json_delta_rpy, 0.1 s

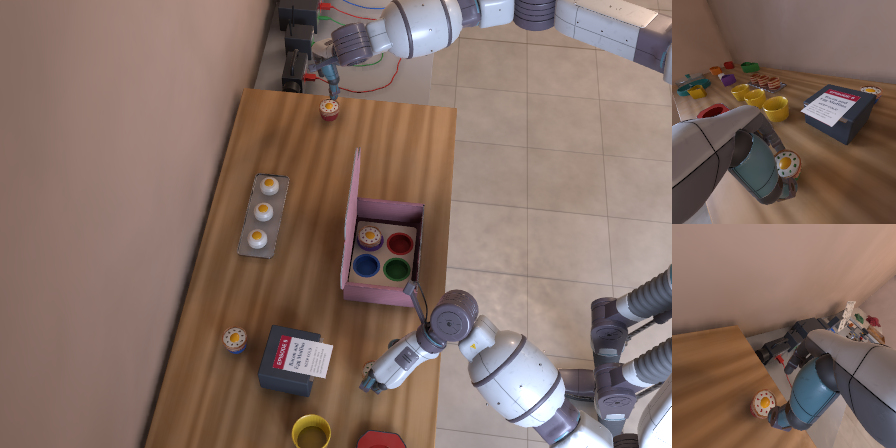R 899 -444 125, -1 0 -100, 48 -88 -1, 41, tips 22 16 154, 21 100 155, 9 54 93. L 701 312 47, 29 -17 -94, -51 -86 0, 28, tips 21 -24 153, 22 -91 154, 9 -54 84. Base. Camera 696 956 1582, 7 -55 -83, -99 -12 -1

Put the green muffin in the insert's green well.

{"left": {"position": {"x": 0.0, "y": -0.5, "z": 19.3}, "grip": 0.11, "middle": {"middle_x": 0.0, "middle_y": -0.5, "middle_z": -1.4}}}
